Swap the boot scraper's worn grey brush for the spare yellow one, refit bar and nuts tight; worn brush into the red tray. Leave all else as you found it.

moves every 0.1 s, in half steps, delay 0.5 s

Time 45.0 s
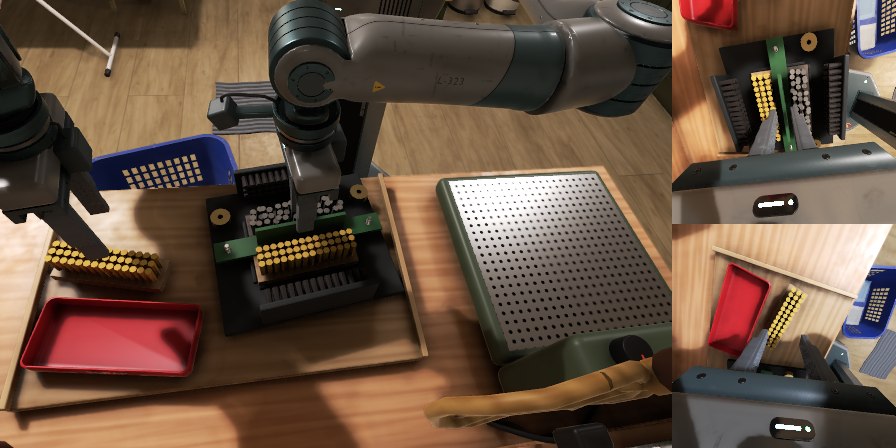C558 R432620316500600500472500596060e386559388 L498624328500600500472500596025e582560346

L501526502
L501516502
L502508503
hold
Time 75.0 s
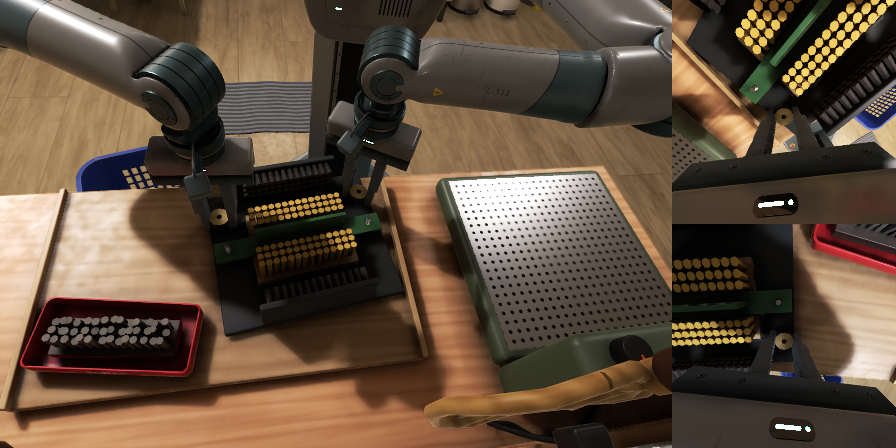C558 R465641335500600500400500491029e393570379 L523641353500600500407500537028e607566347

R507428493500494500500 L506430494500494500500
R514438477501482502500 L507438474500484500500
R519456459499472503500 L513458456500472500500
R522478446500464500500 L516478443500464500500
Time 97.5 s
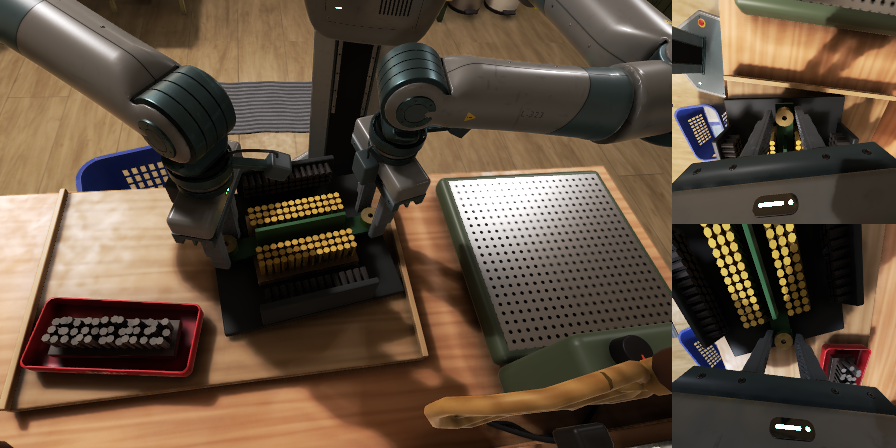C558 R471636320500600500486500401041e404559371 L526636337500600500540500408040e611570348

R501496502500370500500e503504498 L501498502500370500500
R501498502500366500500 L501498502500366500500
R501498502500366500500 L501498502500366500500
R501498502500366500500 L501498502500366500500e500492500
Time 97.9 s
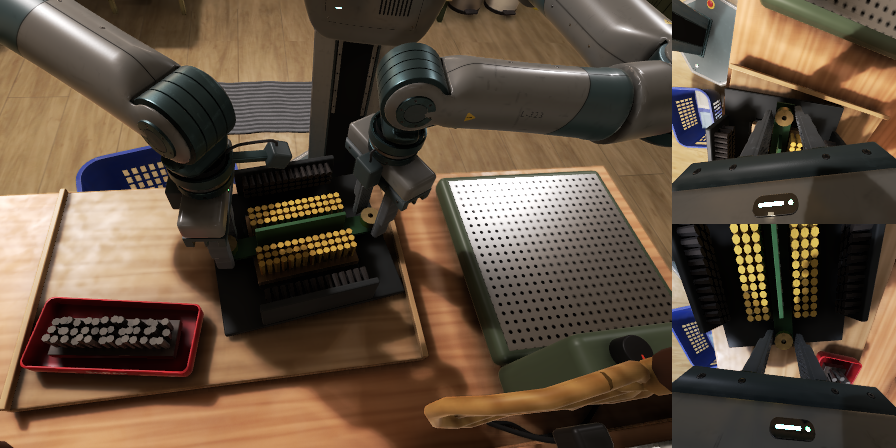C558 R471636320500600500532500405041e403561371 L526636337500600500576500435040e611570348

R501498502500366500500 L501498502500366500500
R502498503500366500500 L501498502500366500500
R502498503500366500500 L501500502500366500500
R501496502500366500500 L501498502500366500500e500494500
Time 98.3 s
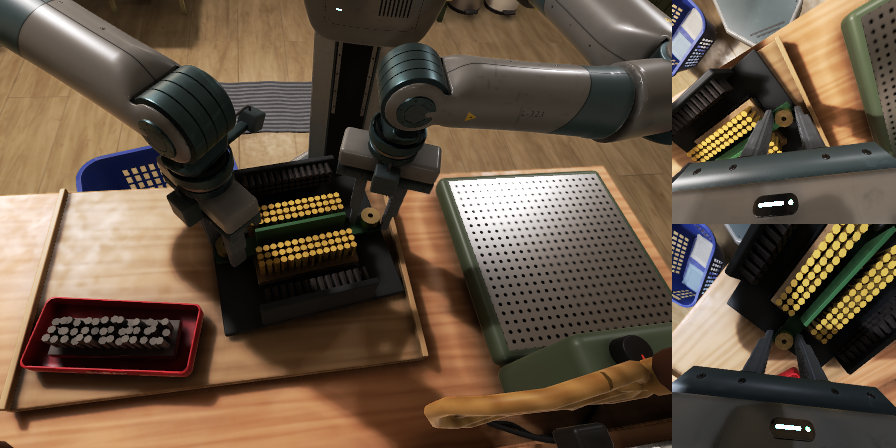C558 R471636320500600500586500450041e403562371 L526636337500600500600500501040e611570348

R501498502500366500500 L502498503500366500500
R501498502500366500500 L502498503500366500500
R502498503500366500500e505508497 L502498503500366500500e497496499
R501498502500366500500 L501498502502366499500
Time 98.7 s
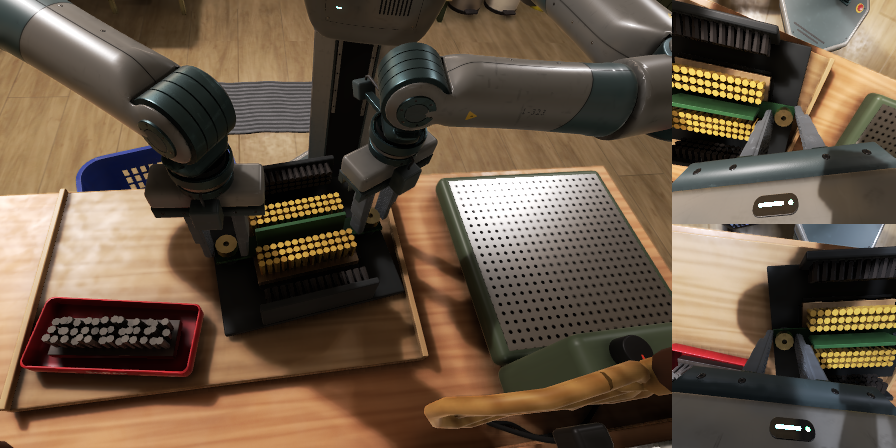C558 R471636320500600500595500530041e403563371 L526636337500600500566500575040e611568348

R501498502500366500500 L501498502502366499500e496488500
R501498502500364500500 L501498502500364500500
R501498502500364500500e502502499 L501498502500364500500
R502498503500366500500 L502498503500366500500
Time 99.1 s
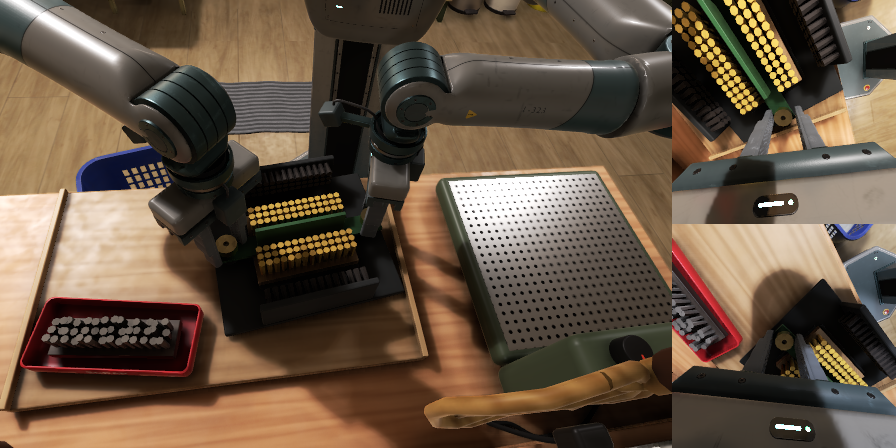C558 R471636320500600500542500591041e403565371 L526636337500600500490500599040e611567348

R502496503500366500500 L502498503500366500500
R502498503500370500500 L501498502500370500500e500492500
R501498502500388500500 L501498502500388500500
R501498502500414500500 L501498502500414500500
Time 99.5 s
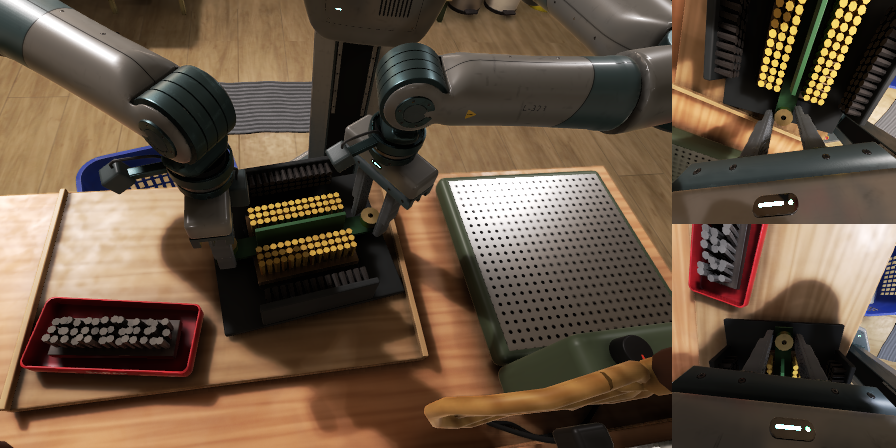C558 R471636320500600500451500587041e403566371 L526636337500600500413500550040e610565348

R501498502500450500500 L502498503500450500500
hold
hold
R502498503498498501460 L501498502498498501460
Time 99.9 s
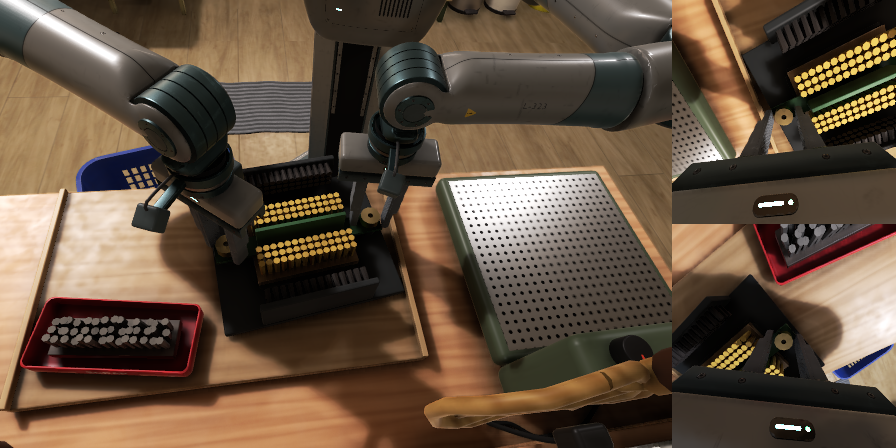C558 R471636320500600500407500537041e403566371 L526636337500600500401500484040e610563348

hold
L504498502500500500500
hold
R501498502501508502500 L504498502500508500500
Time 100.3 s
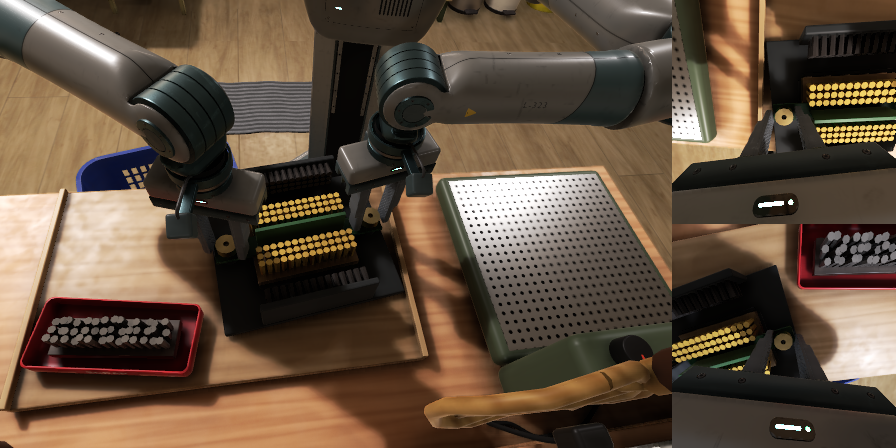C558 R471636320500600500401500516041e403567371 L526636337500600500407500462039e610563348

R501498502501534502500 L504498502500532500500
R501498502500564500500 L504498502500564500500
R501498502500592500500 L503498501500592500500e502510499
R501498502500610500500 L503498501500610500500
R501498502500620500500e507494496 L501498502500620500500
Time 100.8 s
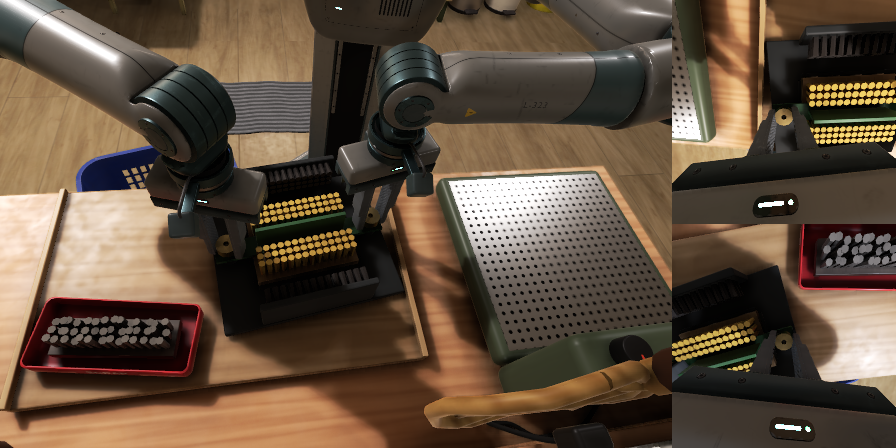C558 R471636320500600500401500516028e403567371 L526636337500600500407500463028e610563348

R501498502500622500500 L501498502500622500500e500506500
R501498502500622500500 L501498502500622500500
R501498502500622500500 L501498502500622500500
R501498502500624500500e505492497 L501498502500624500500
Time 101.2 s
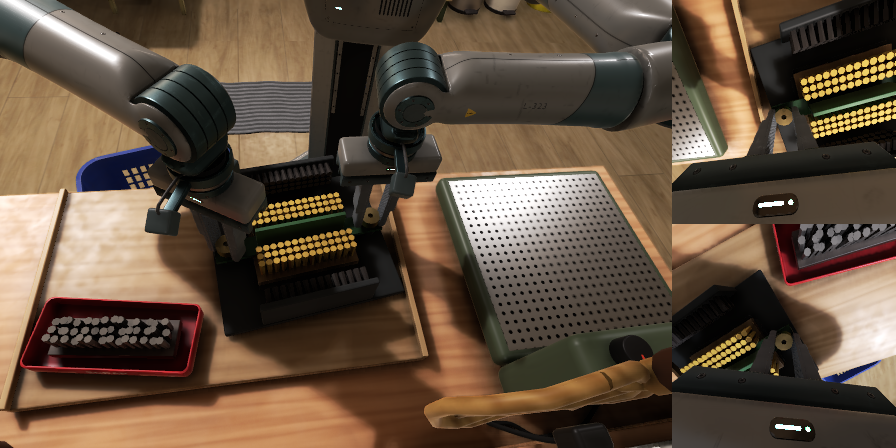C558 R471636320500600500416500554028e403566371 L526636337500600500400500503028e610564348

R501498502500624500500 L499498503500624500500
R503498501500624500500 L499500503500624500500
R503498501500622500500 L499500503500622500500e497506499
R503498501500622500500 L500500504500622500500
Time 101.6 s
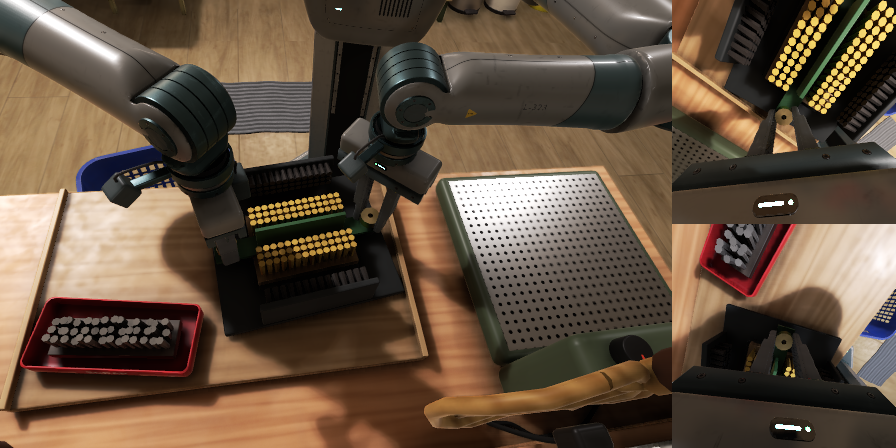C558 R471636320500600500475500597028e403566371 L526636337500600500429500570028e611565348

R503498501500622500500e505494497 L500500504500624500500
R503498501500624500500 L500500504500624500500
R502498499500624500500 L500500504500624500500
R500498500500624500500 L500500504500624500500
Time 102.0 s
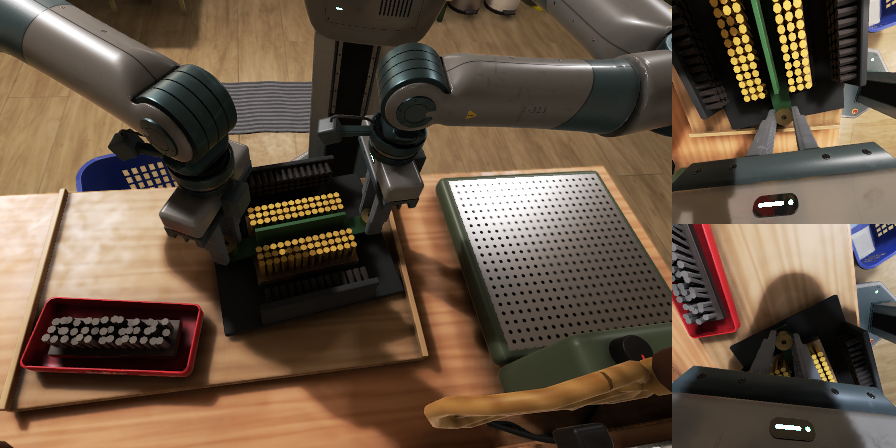C558 R471636320500600500549500587028e403564371 L526636336500600500497500600028e611567348

R500498500500618500500 L502500506500618500500
R500498500498602501500e505492497 L502500506500602500500e500504500
R500498500498586501500 L502500506500586500500
R500498500498578501500 L502498506500580500500
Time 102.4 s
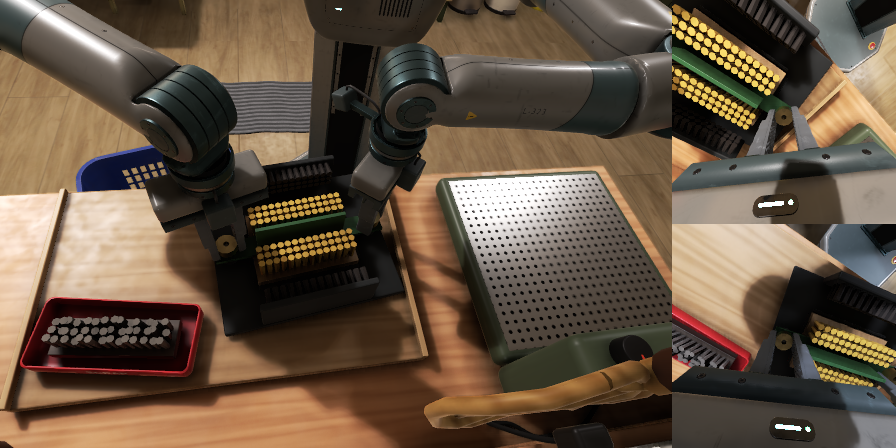C558 R471636320500600500596500529028e403563371 L526636336500600500567500574028e611568348

R500498500498578501500 L502498506500578500500
R500498500498576501500 L502498506500574500500
R500498500498570501500 L502498506500568500500
R500498500498562501500 L502498506500560500500
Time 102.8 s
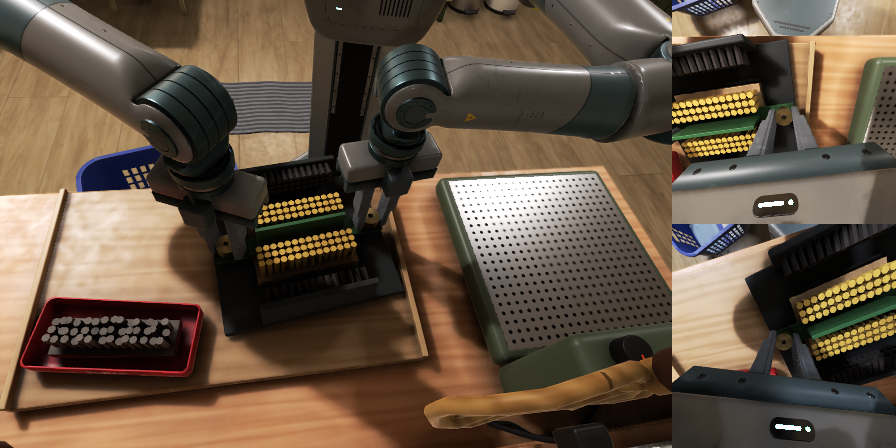C558 R471636320500600500592500461028e403562371 L526636336500600500599500514028e611569348

R500498500500554500500e507496496 L504498507500552500500
R500498500500548500500 L504498507500546500500
R500498500500540500500 L504498507500538500500
R500498500498528501500 L504498507500526500500
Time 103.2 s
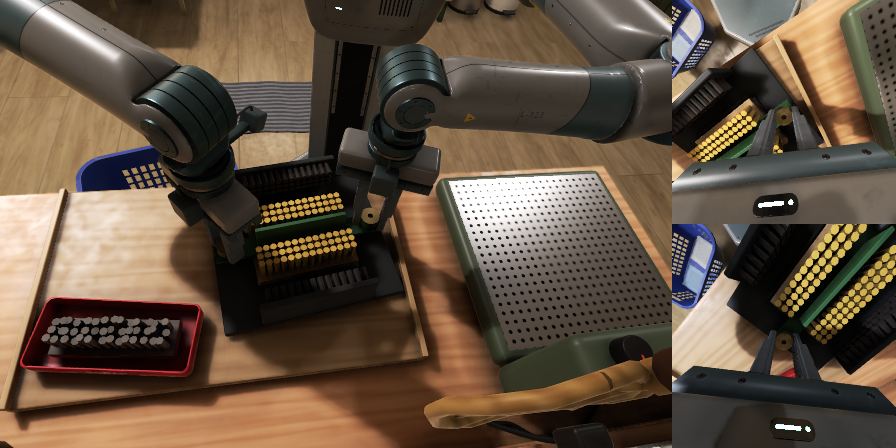C558 R471636320500600500566500425028e403562371 L526636336500600500595500468028e610570348

Le503496501
hold
hold
hold
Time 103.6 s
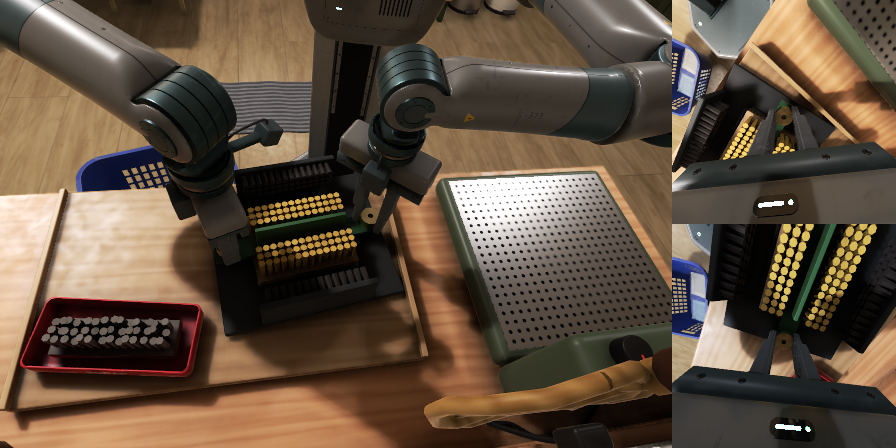C558 R471636320500600500540500408029e403561371 L526636336500600500580500441028e611571348

L502498503500500500500
hold
hold
hold
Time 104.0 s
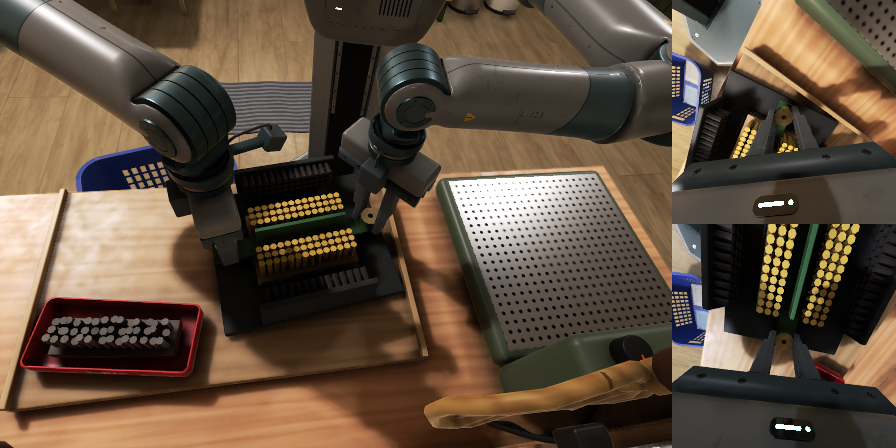C558 R471636320500600500536500407029e403561371 L526636336499600500578500438028e611570348

L501498502
R501498502
hold
R501498502500506500500
R501498502500506500515 L501498502500500500515
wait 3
L502498503
R502488503 L503488505500504500500
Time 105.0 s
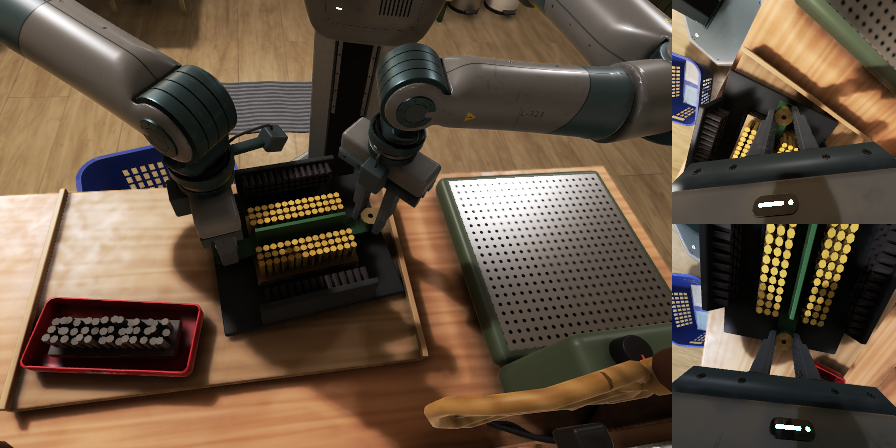C558 R471636320500600500535500406029e403561371 L526636336499600499578500438028e611570348

R502474503 L504476507502506499500
R500446504 L504448507
R497418507500500500540 L504420510500502500540
R487400517500500500540 L506400525500500500540
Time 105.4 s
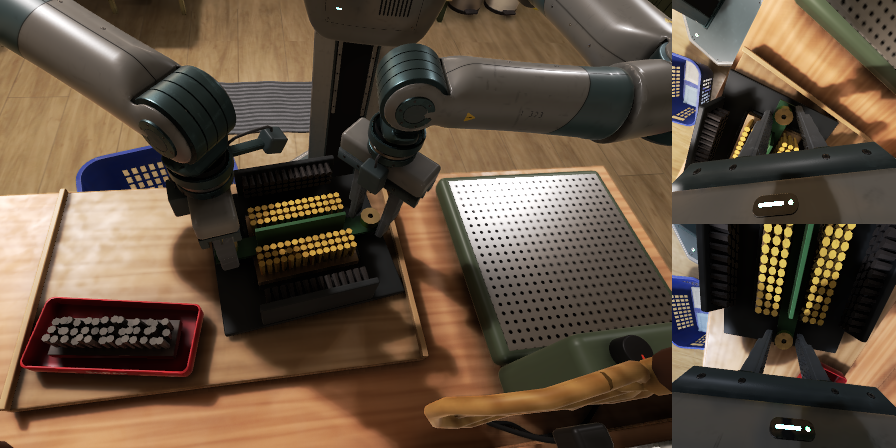C558 R471636320500600500533500405044e403561371 L526636336500600500578500438043e611570348

R473396532500500500528 L512396545500500500528
R464408540 L514408555e512442511
R462422541 L514422555
R469444534 L511442543
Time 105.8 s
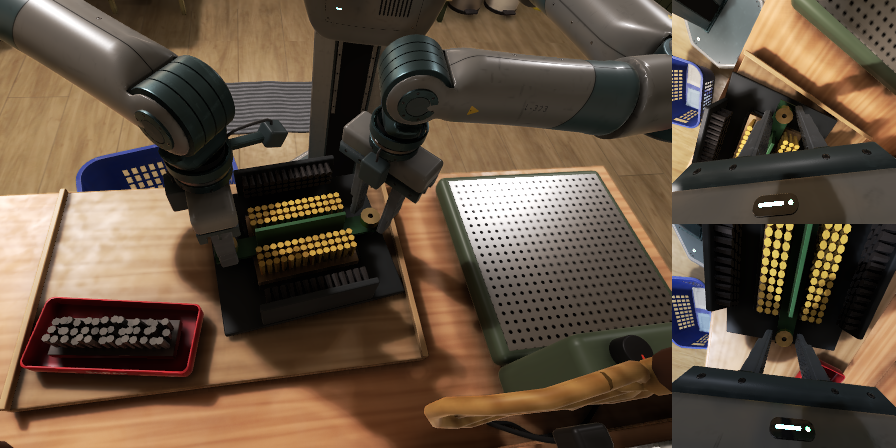C558 R471631320500600500532500405047e403557372 L526631337500600500577500436047e611565348

R481460522 L509462530
R490478514 L508480516
hold
hold
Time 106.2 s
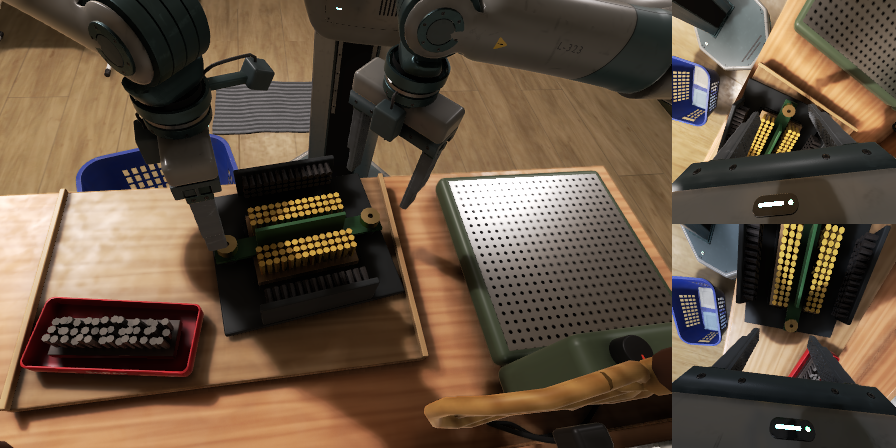C558 R466613325500600500532499405090e398550378 L528614344500600500576500436090e612555350

hold
hold
hold
hold
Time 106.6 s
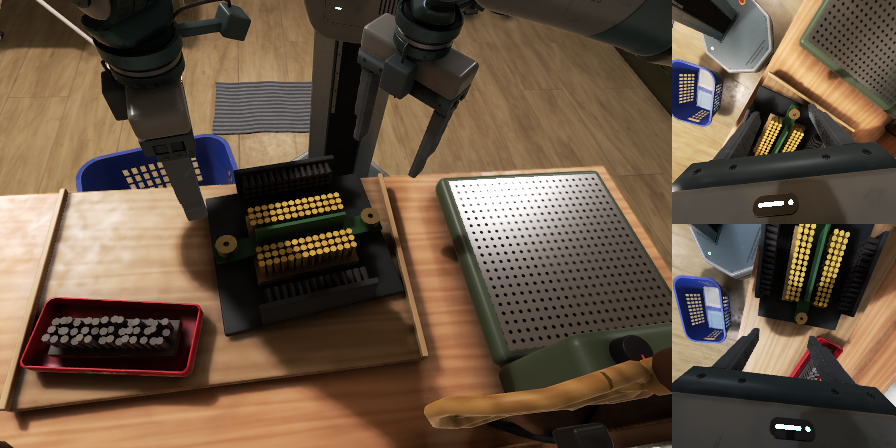C558 R462607329500600500533500405090e395548381 L529607349500600500576500436090e613551351

hold
hold
hold
hold
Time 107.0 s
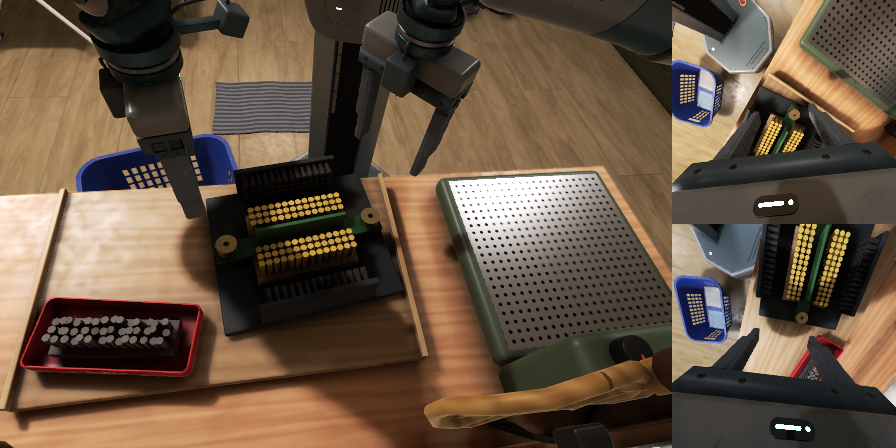C558 R462607329500600500533500405090e395548381 L529607349500600500576500436090e613551351

hold
hold
hold
hold
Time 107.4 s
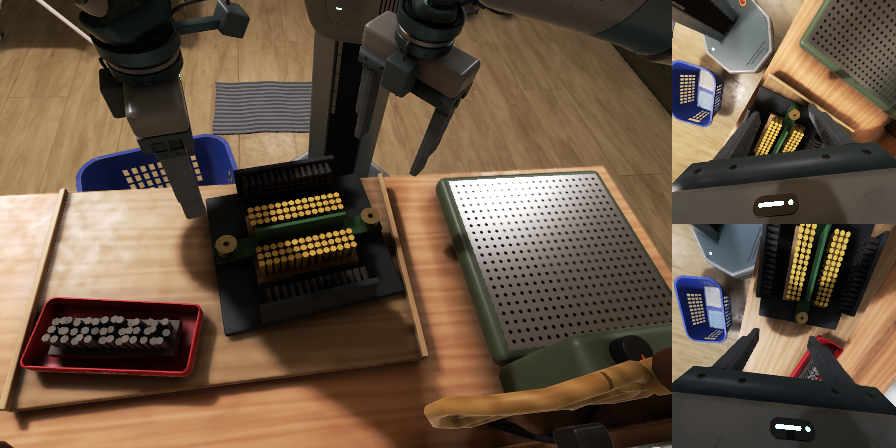C558 R462607329500600500533500405090e395548381 L529607349500600500576500436090e613551351

done
